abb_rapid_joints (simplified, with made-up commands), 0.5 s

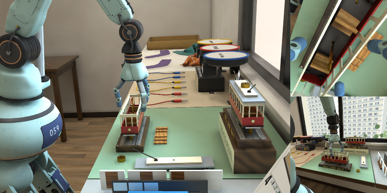R joints -5 18 124 -1 31 -1, 377 36 122, -1 0 -100, 99 12 -1, 95, tips 0 -59 146, 46 28 147, -46 28 146. Torso joints 282. Base. Camera 654 -997 478, -22 93 -30, 98 21 -6
MoveAbsJ [-5.1,17.8,124.0,-0.9,31.1,-1.1], v10, fine, tool0;
g_MoveTo 95.3;
Set_thumb [0.0,-59.3,146.4];
Set_index [46.1,28.1,146.8];
Set_middle [-45.7,28.2,146.5];
Set_torso [282.0];
Set_base [0.0,0.0,0.0];

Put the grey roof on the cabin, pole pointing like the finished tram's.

MoveAbsJ [-5.2,15.4,123.5,-0.8,33.9,-1.1], v30, fine, tool0;
g_MoveTo 97.3;
Set_thumb [0.0,-57.4,146.7];
Set_index [48.4,28.7,146.8];
Set_middle [-48.6,28.8,146.5];
